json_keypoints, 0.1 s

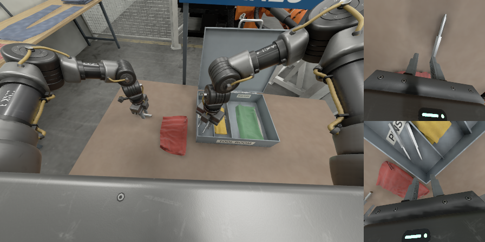R 434 -103 964, -1 2 -100, -61 -79 -1, 30. L 534 240 888, 0 -2 -100, 98 -21 0, 30. Base. Head 2 58. Camera 119 3 1494, 53 2 -85, 4 -100 0
{"right": {"points": [434.7, -105.9, 1084.4, 448.7, -83.1, 964.8, 418.4, -122.8, 964.1]}, "left": {"points": [534.7, 242.8, 1008.1, 558.9, 234.7, 888.2, 510.0, 245.0, 888.1]}, "base": [0.0, 0.0, 0.000], "head": [0.036, 1.013]}

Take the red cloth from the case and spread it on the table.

{"right": {"points": [418.1, -95.0, 1082.2, 433.5, -72.6, 962.7, 397.3, -107.0, 962.0]}, "left": {"points": [510.6, 229.3, 1011.9, 533.6, 218.2, 892.0, 485.1, 230.2, 892.0]}, "head": [0.038, 1.013]}
